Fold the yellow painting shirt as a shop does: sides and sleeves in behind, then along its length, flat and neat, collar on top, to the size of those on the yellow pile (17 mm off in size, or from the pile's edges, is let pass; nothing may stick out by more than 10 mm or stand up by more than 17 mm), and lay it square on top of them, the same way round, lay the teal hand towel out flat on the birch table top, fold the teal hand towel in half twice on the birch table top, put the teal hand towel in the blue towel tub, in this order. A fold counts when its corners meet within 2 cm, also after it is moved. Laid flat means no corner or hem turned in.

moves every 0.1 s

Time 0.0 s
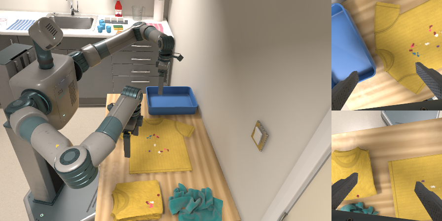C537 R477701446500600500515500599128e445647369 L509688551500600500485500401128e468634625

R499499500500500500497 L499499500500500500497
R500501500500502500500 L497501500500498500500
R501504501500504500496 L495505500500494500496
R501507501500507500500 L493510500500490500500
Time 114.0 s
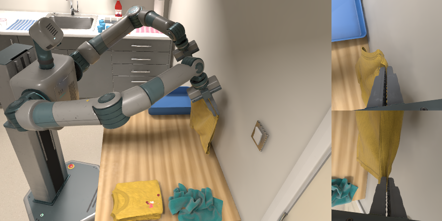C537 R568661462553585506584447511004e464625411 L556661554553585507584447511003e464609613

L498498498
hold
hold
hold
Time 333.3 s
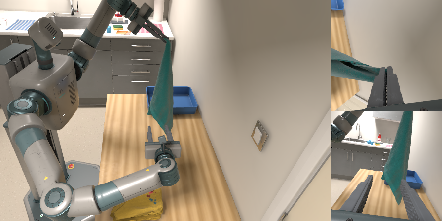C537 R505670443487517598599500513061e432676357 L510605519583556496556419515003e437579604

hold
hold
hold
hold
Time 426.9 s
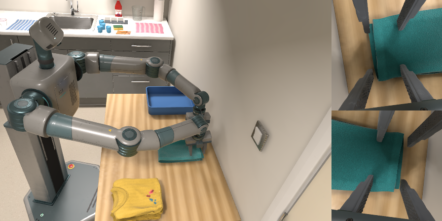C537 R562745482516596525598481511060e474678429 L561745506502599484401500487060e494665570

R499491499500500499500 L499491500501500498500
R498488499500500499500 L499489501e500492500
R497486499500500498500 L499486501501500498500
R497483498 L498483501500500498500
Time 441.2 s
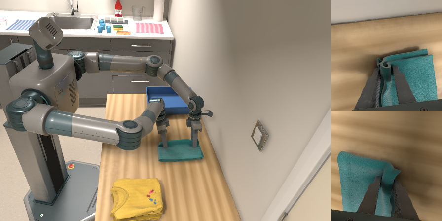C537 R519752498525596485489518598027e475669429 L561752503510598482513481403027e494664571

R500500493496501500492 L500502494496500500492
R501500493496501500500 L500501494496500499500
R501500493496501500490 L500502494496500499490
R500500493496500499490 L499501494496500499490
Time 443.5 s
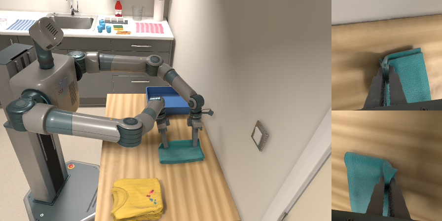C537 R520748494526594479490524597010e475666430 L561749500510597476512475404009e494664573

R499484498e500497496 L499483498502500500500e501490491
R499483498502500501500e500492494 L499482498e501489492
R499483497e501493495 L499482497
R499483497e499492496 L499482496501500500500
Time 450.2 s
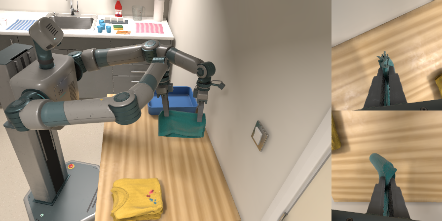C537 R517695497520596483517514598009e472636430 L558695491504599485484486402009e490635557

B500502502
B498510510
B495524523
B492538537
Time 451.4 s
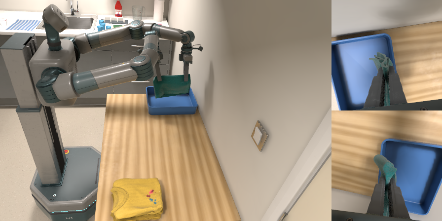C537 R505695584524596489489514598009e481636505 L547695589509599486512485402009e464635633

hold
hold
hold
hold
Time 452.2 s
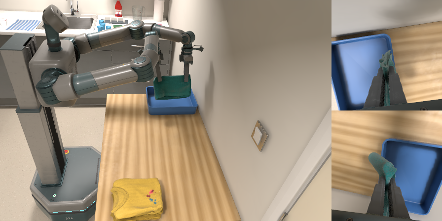C537 R506695582524596489489514598009e481636505 L547695588509599487512486402009e464635633

hold
hold
hold
hold
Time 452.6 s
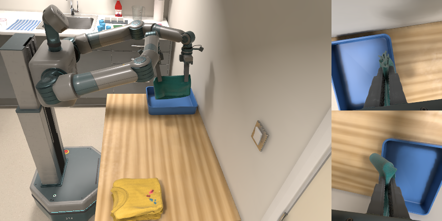C537 R506695583524596489489514598009e481636505 L547695588509599487512486402009e464635633

R499499499
hold
hold
hold
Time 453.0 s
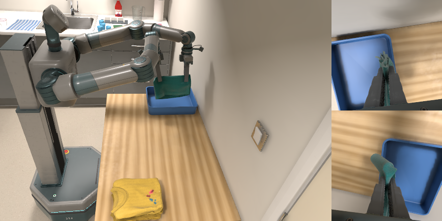C537 R506695582524596489489514598009e481636505 L547695588509599487512486402009e464635633

hold
hold
hold
hold
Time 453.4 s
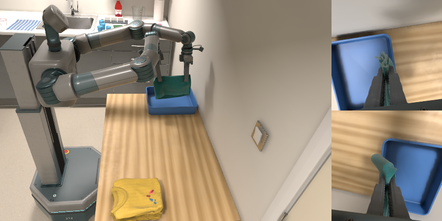C537 R506695582524596489489514598009e481636505 L547695588509599487512486402009e464635633

hold
hold
hold
hold
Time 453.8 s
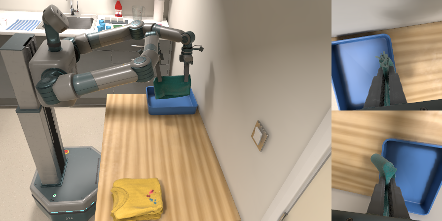C537 R506695582524596489489514598009e481636505 L547695588509599487512486402009e464635633

hold
R500502505501501500500 L500502501499501500500
R500505511501503500500 L501505504498503500500
R501508515501504500500 L502508505497504500500
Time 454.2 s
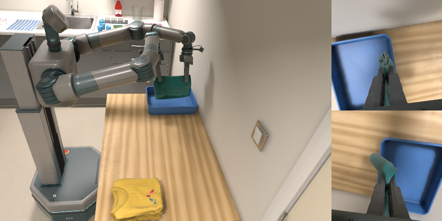C537 R506696585524597489491513599009e481637507 L548696589508599486510485402009e464636633

R501510515501504500500 L502509506496504499500
R501511513502504500500 L502511504496505499500
R502512511502505500500 L502512503496505499500
R502513508502505500500 L502513501496505500500
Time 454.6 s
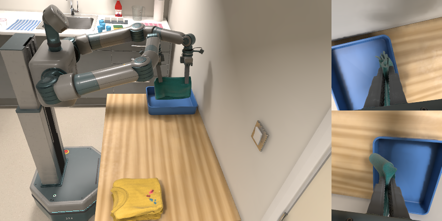C537 R507701589523597489497512599009e481639512 L549701591508598481504480402009e464640635

R502514506502505500500 L502513500496505500500
R502516503 L502516499496504500500
R502517501501503500500 L503517498496503499500
R503519500501502500500 L503519498495502499500
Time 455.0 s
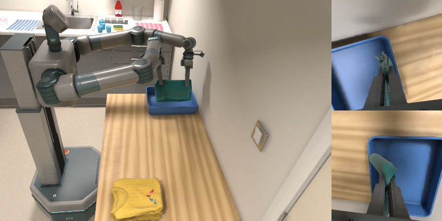C537 R508706591522597490501510599009e481643513 L550707591506597476499476403009e465645636

R503521500501502500500 L503521498495503499500
R502522500502502500500 L502521497494503499500
R501520500502502500500 L500521496495503500500
R500519499501503500500 L500519496495502500500
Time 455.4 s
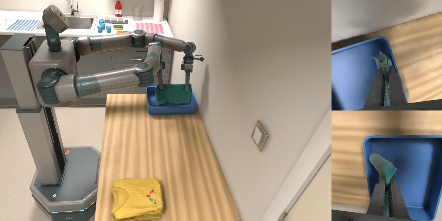C537 R510714591522597491503509600009e482647513 L551714590506595470496470405009e466651637

R500518498 L499518494496503500500
R500517497500503500500 L499516492497503499500e505512492
R500516496501503500500 L499516491498503499500
R500515495501504500500 L499514490498503499500
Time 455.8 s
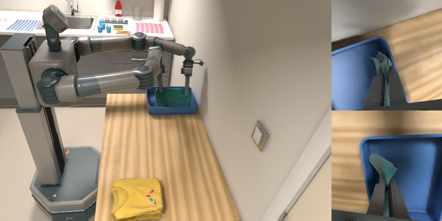C537 R510721590522597490506509599009e483651513 L552720588505594467493467406009e466655636

R500514495501504500500 L499514491498503500500
R500512496500504500500 L499513492497503500500
R499511498500503500500 L499512494497503500500
R499510500 L498509498
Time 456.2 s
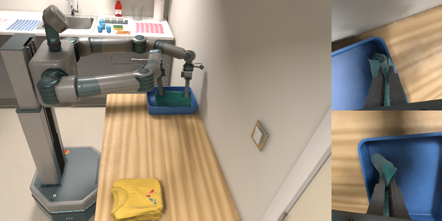C537 R510725589521597489510509599009e483654512 L552725586503593464490464407009e467659634

R498508502500500499500 L498507502499500500500
R497507505500498499500 L497507507500498500500
R497506507 L497506511500497500500
R497505510500498500500 L496506514500497499500
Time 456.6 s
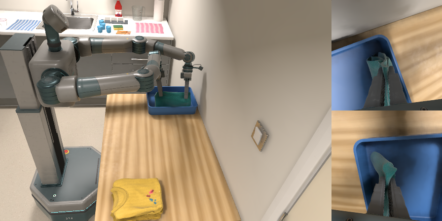C537 R510728591522597489508509599009e483656514 L551728588504593464492464407009e467661636

R497505511501497500500 L496505516500497499500
R496505512501497500500 L496505516499497500500
R497506510501497500500 L497505516499497500500
R497504507 L497503510
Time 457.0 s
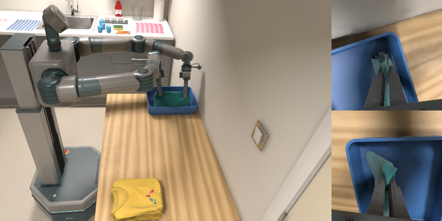C537 R509730596522597491504508600009e482657517 L551730594506593464495464407009e465662642

L498501505500499500500
R498499500500500500500
hold
hold
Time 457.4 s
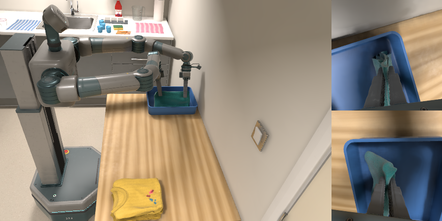C537 R509731596522597491504509600009e482658518 L551731595506593464496464407009e465663643

R499499499
hold
hold
L499498498
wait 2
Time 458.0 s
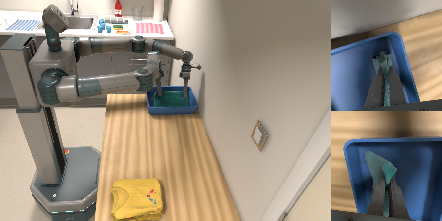C537 R509731596522597491504509600009e482658518 L551731595506593464496464407009e465663643

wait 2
R499502502500499500500 L498502503501498500500
R498505505499498500500 L497506508501497500500
R497509508499497500500 L497508513502496500500
R497510509499496500500 L497510515502496500500e499503505
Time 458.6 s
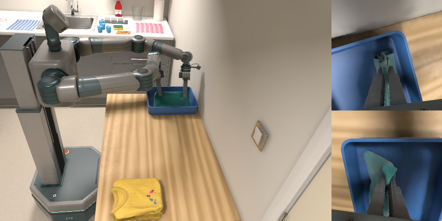C537 R509733598522597490502510600009e481659521 L551733597507594465498465406009e464663645

R497510509499496500500 L496510514502496500500
R497510509499496500500 L496510513502496500500
R497510508499497499500 L497510513502496500500
R497510508499497499500 L497510513502496500500
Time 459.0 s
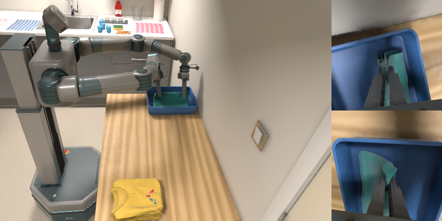C537 R508737601523597489498511599009e480661524 L550736602508594468502468405009e463663648

R497510508499496500500 L497510513502496500500
R498510508500496500500 L496510513503496500500
R498511508500497500500 L496511513503496501500
R498511508500497500500 L496511513503497501500
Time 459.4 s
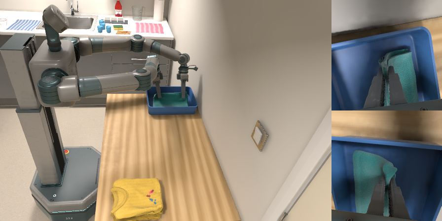C537 R508741604523597490494512599009e479664528 L549741607509595471506470405009e461665651

R497511507500497500500 L497511513503497501500
R497510507500497500500 L497510512504497500500
R498509507501496500500 L497508511504496500500
R498507506501496500500 L497507509504496500500
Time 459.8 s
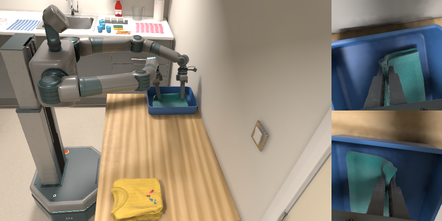C537 R507745607523597490491512599009e478666531 L549745612510596475510474404009e461666652

R498506505 L498506508503497500500
R498505505 L498505506503498501500
R498505505500499500500 L498505505503499501500
R498504504 L498504504504500501500
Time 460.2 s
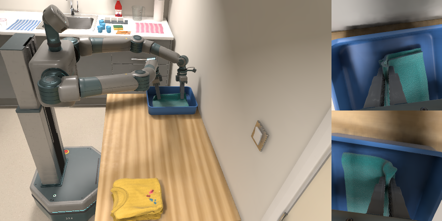C537 R507747609524597491489512599009e477668532 L548747615509597478512477403009e461667652

R498504503 L498503504504500500500
R498503503 L499502503504500500500
hold
L499500500
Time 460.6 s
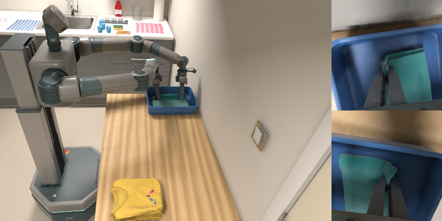C537 R507748611524597491489512599009e476669534 L548748616509598482512481403009e461667652

hold
hold
R499498499500500500509 L499499500501499500509
R499498500500500500510 L499498500500500500510
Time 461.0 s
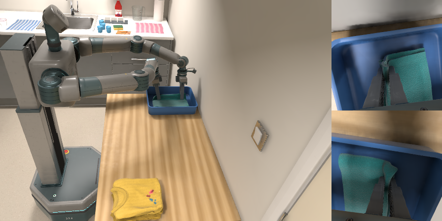C537 R507748611524597491489512599019e476669534 L548748616509598482512481403019e461667652

R499498500500500500506 L499497500500500500506
R499497500500500500506 L498497500500500500506
L498496500
R499496500500500500509 L498496500500500500517
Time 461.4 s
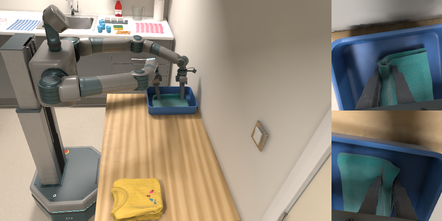C537 R507748611524597491489512599033e476668535 L548748616509598482512481403034e461666652

R499496500 L499496500501500500500e501498495
R499496500501500500509 L499496500501500500508e504497493
R499496500 L499496500
R499497500501500500509 L498496500501500500509
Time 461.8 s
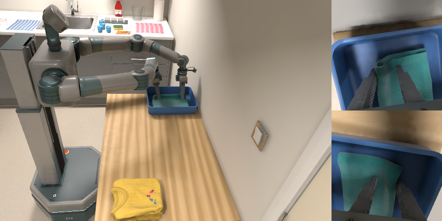C537 R507747612523597491489512599051e476668535 L548747617509598483512482402051e461665652

R499496500 L498496501502500500500
R499496501501500500509 L498496501502500500509
R499495500 L499495501
R499494500 L499494500502500500500
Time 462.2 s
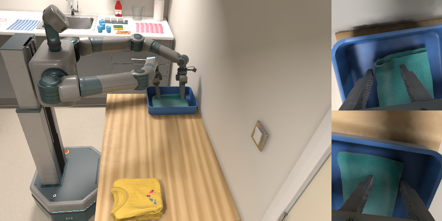C537 R507746612523597492489511599060e476667535 L548746618509598485512484402060e461664652

R499492500502500500500 L499491500
R499489500 L498489500503500500500
R499485500503500500500 L498485500503500501500
R499482500503499500500 L498482500503500501500
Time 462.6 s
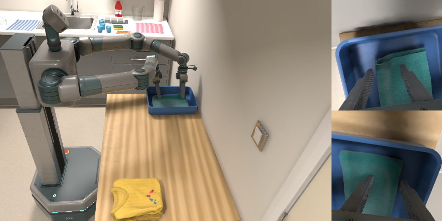C537 R507742613523597494489508599060e476666533 L548742618508599488512487402060e461661651

R499480500503499500500 L499480499503500500500
R499479499503499500500 L499478499503500500500
R499478499503500501500 L499478499503500500500
R498478498 L498478498
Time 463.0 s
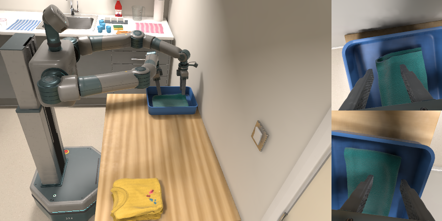C537 R507735613523597498488505599060e478662530 L548735618508599491512490401060e461657650

R498477496502500501500 L498478496502500501500
R498477494502500500500 L498476494502500500500
R499476492502500500500 L498475493503500500500
R499475491502500500500 L498475491e505486488
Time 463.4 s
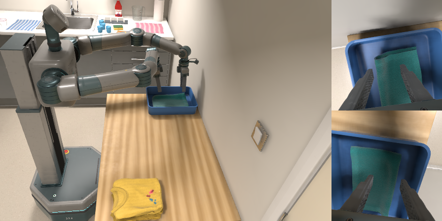C537 R506727611523597500488503599060e479657527 L548727616508599493512492401060e462653649

R498474491502500500500 L498474491502500501500
R498475490502500500500 L498475491502500501500
R499482493 L498482493
hold
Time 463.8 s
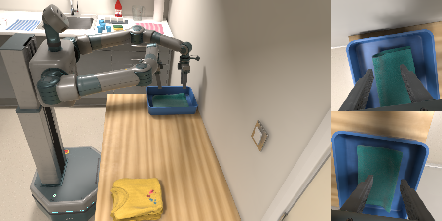C537 R506720609523597502488500599060e480653523 L548720614507600495512495401060e462648646

R499497498
hold
hold
L499498499
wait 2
